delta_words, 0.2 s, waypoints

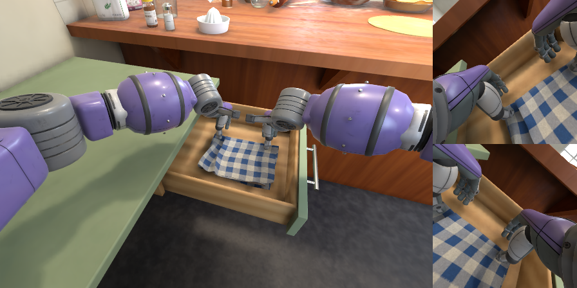R 158 432 439, 0 100 1, 16 -1 99, 37, tips 15 21 124, 21 73 126, 4 73 126, -13 74 122. L 21 432 482, 0 100 1, -36 1 -93, 38, tips 15 -20 124, 21 -73 125, 4 -73 125, -13 -74 122. Base. Head 6 46. Camera 1150, 0 72 70, 100 0 0

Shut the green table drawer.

R up 17 near 1t500500500i500500500m500500500r500500500 L left 1 up 17 near 1t500500500i500500500m500500500r500500500 B500500500 E499500
